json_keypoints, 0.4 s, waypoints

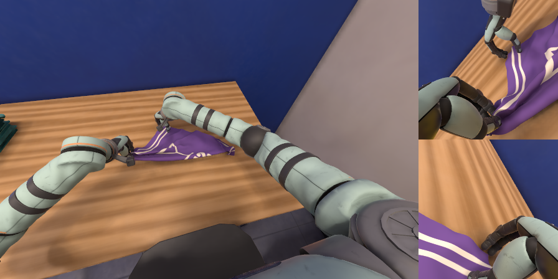R 618 44 833, 0 0 -100, 83 55 0, 33, tips 12 16 104, 18 61 105, 4 62 105. L 474 164 883, 5 -1 -100, -99 11 -5, 0, tips 15 -37 103, 17 -49 105, 3 -49 105. Base. Head -15 45. Camera 147 -20 1339, 57 -18 -80, -26 -97 4
{"right": {"points": [618.4, 44.5, 952.5, 596.2, 29.3, 832.6, 640.3, 58.5, 832.4], "thumb": [12.5, 16.1, 104.5], "index": [17.5, 61.3, 105.2], "middle": [3.5, 62.0, 105.0]}, "left": {"points": [468.1, 164.8, 1002.9, 464.1, 165.0, 882.6, 484.0, 162.8, 883.6], "thumb": [15.0, -36.6, 102.6], "index": [17.4, -49.1, 104.8], "middle": [3.4, -48.8, 104.8]}, "base": [0.0, 0.0, 0.000], "head": [-0.262, 0.786]}

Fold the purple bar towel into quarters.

{"right": {"points": [618.0, 43.7, 950.7, 608.8, 37.0, 830.8, 627.2, 49.2, 830.7], "thumb": [14.6, 40.5, 98.3], "index": [17.5, 46.7, 102.1], "middle": [3.5, 54.8, 103.8]}, "left": {"points": [468.2, 164.6, 1002.9, 464.3, 164.9, 882.6, 484.2, 162.7, 883.6], "thumb": [15.5, -51.0, 96.2], "index": [17.0, -37.7, 100.3], "middle": [3.4, -43.3, 101.7]}, "base": [0.0, 0.1, 0.000], "head": [-0.260, 0.785]}
